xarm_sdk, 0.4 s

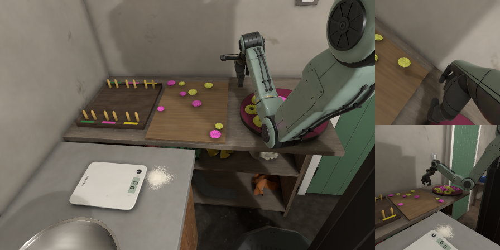R 300 -570 67, 0 0 -100, 15 -99 0, 30, tips 21 22 129, 22 90 130, 8 53 89, -13 48 79. Base. Camera 251 389 642, 24 -72 -66, -97 -25 -8
arm.set_servo_cartesian([299.9, -569.9, 67.0, -179.8, 0.2, 8.9])
arm.set_gripper_position(223)
arm.move_thumb(21.4, 22.0, 129.2)
arm.move_index(21.8, 90.0, 130.4)
arm.move_middle(8.1, 52.6, 89.3)
arm.move_ring(-13.2, 48.3, 79.5)
base.move(0.0, 0.0, 0.0)

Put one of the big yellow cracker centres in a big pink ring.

arm.set_servo_cartesian([397.9, -588.7, 62.6, -180.1, 0.0, 9.0])
arm.set_gripper_position(228)
arm.move_thumb(21.4, 21.9, 129.3)
arm.move_index(21.7, 90.1, 130.4)
arm.move_middle(8.1, 52.9, 88.6)
arm.move_ring(-13.3, 48.0, 78.8)
base.move(0.0, 0.1, 0.0)
